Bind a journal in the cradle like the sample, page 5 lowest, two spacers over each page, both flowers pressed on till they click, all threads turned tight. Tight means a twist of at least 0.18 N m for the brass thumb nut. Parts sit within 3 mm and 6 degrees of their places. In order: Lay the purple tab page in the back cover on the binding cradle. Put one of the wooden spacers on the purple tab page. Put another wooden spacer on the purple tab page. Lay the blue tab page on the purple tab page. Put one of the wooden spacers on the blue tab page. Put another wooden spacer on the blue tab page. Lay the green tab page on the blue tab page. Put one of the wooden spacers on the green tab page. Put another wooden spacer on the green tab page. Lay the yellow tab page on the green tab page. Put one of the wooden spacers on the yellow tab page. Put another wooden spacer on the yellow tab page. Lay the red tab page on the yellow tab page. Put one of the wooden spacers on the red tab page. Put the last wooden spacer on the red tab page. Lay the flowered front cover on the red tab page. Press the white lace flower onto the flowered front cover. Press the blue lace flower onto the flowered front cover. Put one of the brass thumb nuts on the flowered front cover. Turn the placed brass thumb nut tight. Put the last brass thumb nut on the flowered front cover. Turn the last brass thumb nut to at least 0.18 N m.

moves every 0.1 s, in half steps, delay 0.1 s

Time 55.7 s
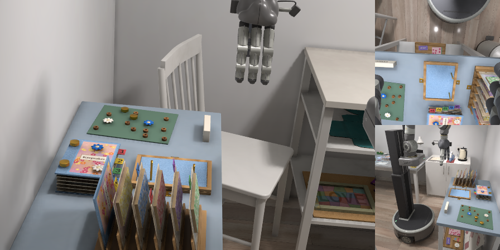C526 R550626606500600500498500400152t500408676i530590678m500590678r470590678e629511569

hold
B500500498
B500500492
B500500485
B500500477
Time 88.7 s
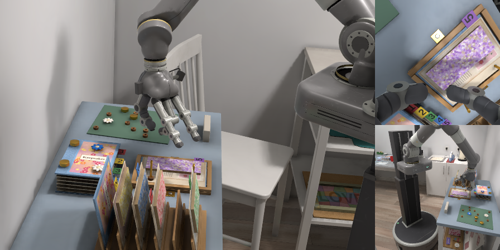C526 R494686618508599491565488425024t500475658i530625657m500522660r470625657e554547647

R508536614503530503500
R508536614503532503500
R508534612503530503500
R507532606503528503500
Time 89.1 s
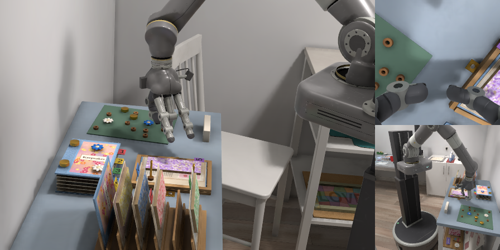C526 R496695647504600492543491410024t500475658i530625657m500522660r470625657e558552660

R505530597504528501500
R506522575502522500500
R503514550502512502500
R501508525502506502500
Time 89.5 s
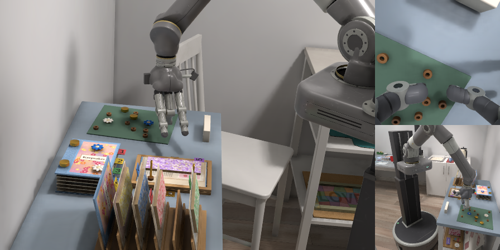C526 R497700663503600493529492405024t500475658i530625657m500522660r470625657e559556666

R501502506
hold
hold
R500518500
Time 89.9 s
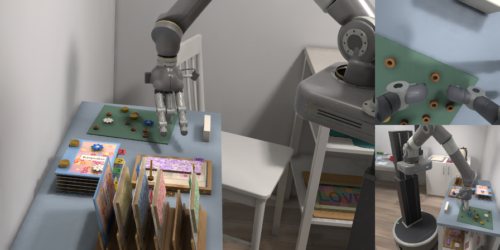C526 R497700665502600493527493404024t500475658i530625657m500522660r470625657e560556667

R500536500
R500542500
R500536500
R500520500
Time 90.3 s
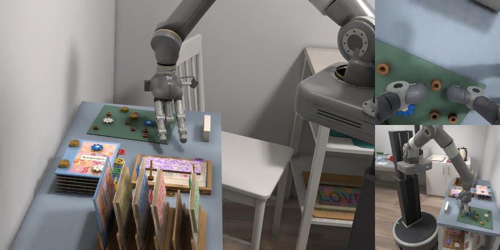C526 R497708665502600493527493404024t500475658i530625657m500522660r470625657e557562668

R500506500
hold
Rt500504501m500495500
Rt500505501
Rt500505500m500495499
